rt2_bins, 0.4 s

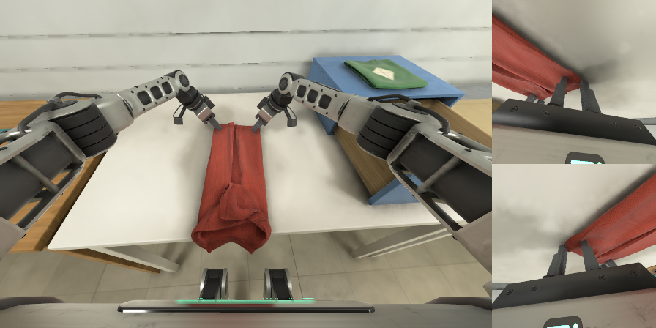R 637 -44 800, 20 43 -88, -85 53 6, 28. L 645 118 799, 19 -43 -88, 86 51 -7, 26. Base. Head 0 52. Camera 115 0 1217, 62 0 -78, 0 -100 0

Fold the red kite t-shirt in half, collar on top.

0 124 131 128 128 128 128 222 124 125 128 128 127 128 225 128 128 128 128 128
